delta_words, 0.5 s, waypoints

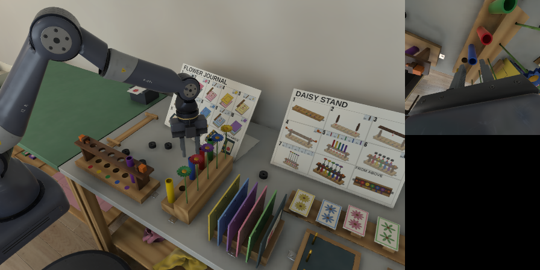R -51 568 668, 3 99 -14, 98 0 21, 34. Base. Camera 727, -1 60 80, 100 2 0

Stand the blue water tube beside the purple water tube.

R right 1 down 38 away 1 tipaway 0
